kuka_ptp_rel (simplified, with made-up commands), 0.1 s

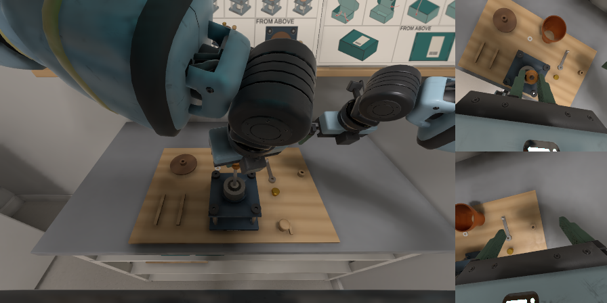R joints 126 58 -98 115 76 -76 -121, 535 -277 1032, 44 0 -90, 1 -100 0, 110. L joints 145 6 -99 112 95 -86 -62, 405 -20 1092, 42 10 -90, 25 -97 1, 25. Torso joints 438. Base. Head 0 46. Camera 177 0 1351, 70 0 -72, 0 -100 0

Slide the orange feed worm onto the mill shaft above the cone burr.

L: PTP_REL {A1 -0.22, A2 -0.09, A3 -0.19, A4 0.13, A5 -0.29, A6 0.13, A7 0.25}
L: GRIP(0.0)
